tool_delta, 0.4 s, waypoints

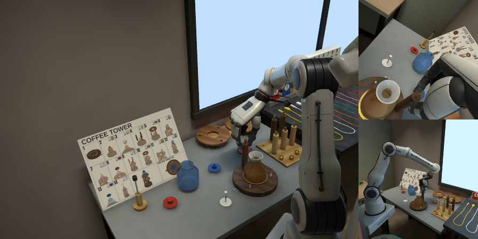R 221 777 1059, 0 100 -2, -95 -1 -32, 7, tips 21 46 177, 23 86 178, 10 63 98, -14 58 88, -31 57 79. Base. Camera 935, -4 52 85, 100 7 0

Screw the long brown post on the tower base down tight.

R501499499500500500506t496496499i504504500m500500499r500500500l501500499 B499500500
